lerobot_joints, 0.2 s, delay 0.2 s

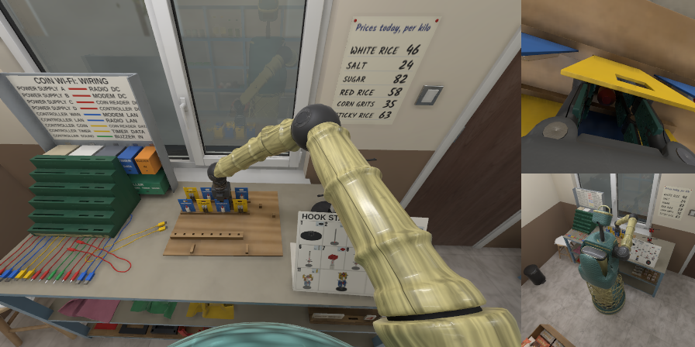R joints 104 -8 42 75 -62 -46 67, 792 195 30, 10 1 -100, 1 -100 -1, 36. Torso joints 657. Base. Camera 136 1 772, 78 1 -63, 1 -100 0
{"j1.pos": 104.3, "j2.pos": -7.7, "j3.pos": 41.7, "j4.pos": 75.1, "j5.pos": -62.0, "j6.pos": -46.2, "j7.pos": 66.8, "grip.pos": 32, "t1.pos": 657.5, "forward.pos": 0.0, "left.pos": 0.0, "turn_left.pos": 0.0}

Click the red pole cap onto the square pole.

{"j1.pos": 104.3, "j2.pos": -7.7, "j3.pos": 41.7, "j4.pos": 75.1, "j5.pos": -62.0, "j6.pos": -46.2, "j7.pos": 66.8, "grip.pos": 0, "t1.pos": 657.5, "forward.pos": 0.0, "left.pos": 0.0, "turn_left.pos": 0.0}
